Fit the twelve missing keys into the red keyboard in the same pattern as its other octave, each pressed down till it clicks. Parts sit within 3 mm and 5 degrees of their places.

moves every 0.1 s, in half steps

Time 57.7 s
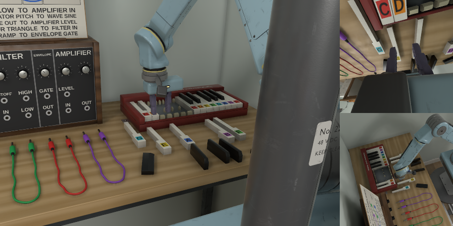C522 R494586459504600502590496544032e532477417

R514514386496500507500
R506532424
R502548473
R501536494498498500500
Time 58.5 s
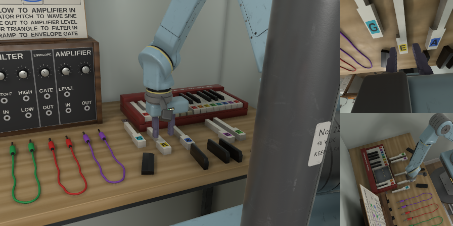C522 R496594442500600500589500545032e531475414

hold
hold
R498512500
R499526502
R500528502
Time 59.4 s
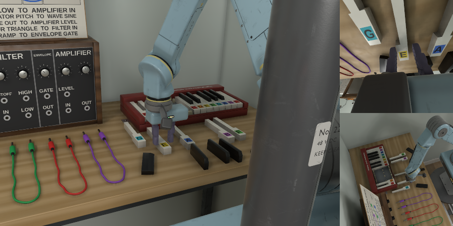C522 R496600443500600500589500545032e528478417

hold
R500500500500500500468
hold
hold
hold
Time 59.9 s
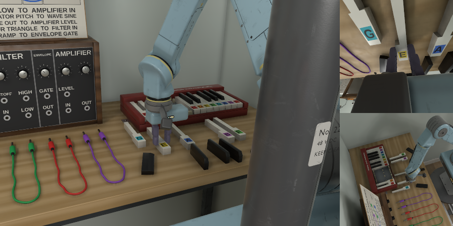C522 R496600443500600500589500545022e528478417

hold
hold
R500496500
R500470500
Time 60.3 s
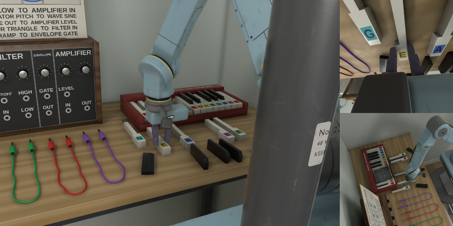C522 R496600443500600500589500545021e528478417

R500438500
R500404502
R499392513
R497420554
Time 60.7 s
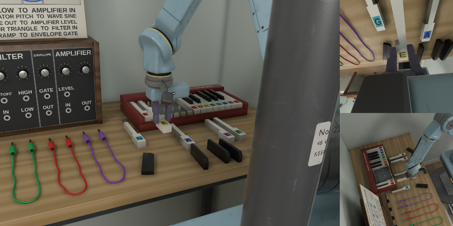C522 R496581444500600500589500545021e535469408

R491460599
R489490626e506548567
R492500628
R492512621
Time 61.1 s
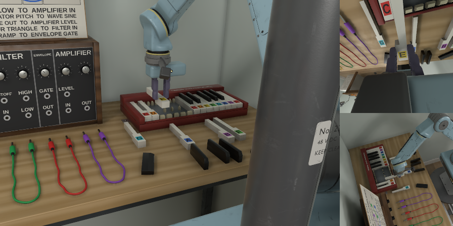C522 R494576468501600499589500545021e537477419

R491526609
R494542569
R498552527
R499538502
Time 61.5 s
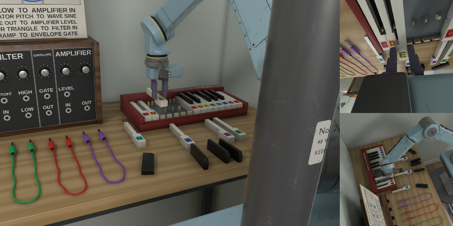C522 R493584483501600499589500545021e534489429

hold
hold
hold
hold
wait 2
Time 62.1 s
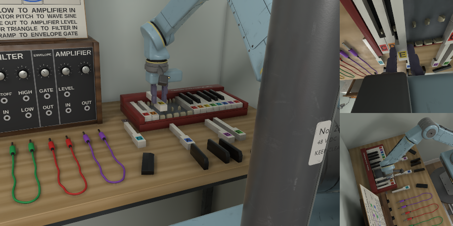C522 R492586483501600500589500545021e534489430

R499506502
R499512504
R499516504
R499516502
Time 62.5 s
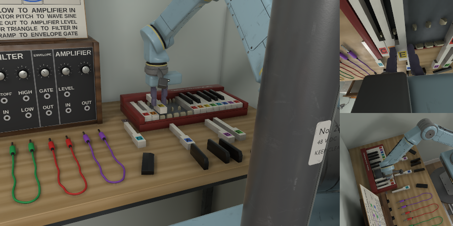C522 R492589484501600499589500545021e533491431

R499516502
R500516500
R500514500
R498512500
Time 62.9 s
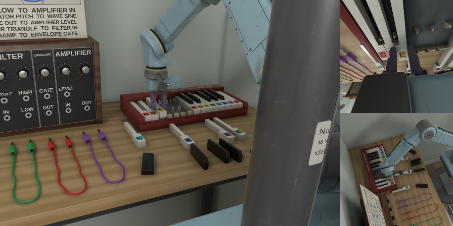C522 R492592484501600500589500545021e533493432

hold
R500502500
hold
hold
R500500500500500500510
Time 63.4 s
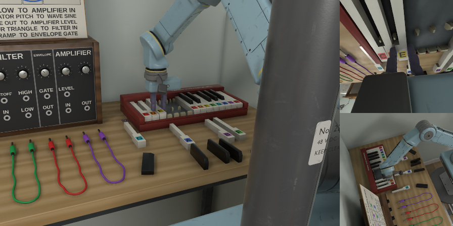C522 R492592484501600500589500545021e533493432

hold
hold
hold
hold
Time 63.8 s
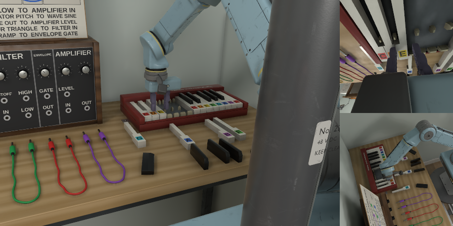C522 R492592484501600500589500545031e533493432

R500496500
R500492500
R512492505504502493500
R524498513507502488500
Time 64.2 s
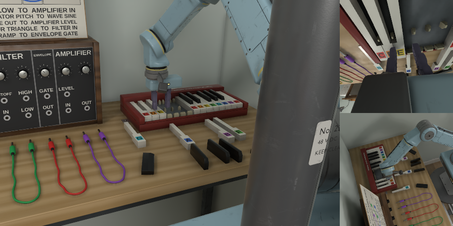C522 R494591485504600502590496544031e532492431

R521502511505502488500
R514506507502500493500
R505514503501500496500
R502522501
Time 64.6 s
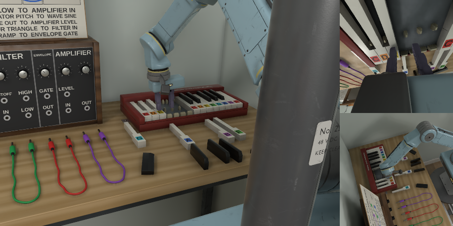C522 R496592486509600504590491544031e530493431

R500520500
R500524500500500500500
hold
hold
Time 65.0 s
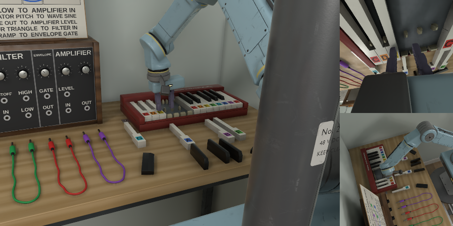C522 R496593486508600504590491543031e530493431

R502494500
R513468495
R553460481499500502500e548458478
R594472465499498504500e576448473
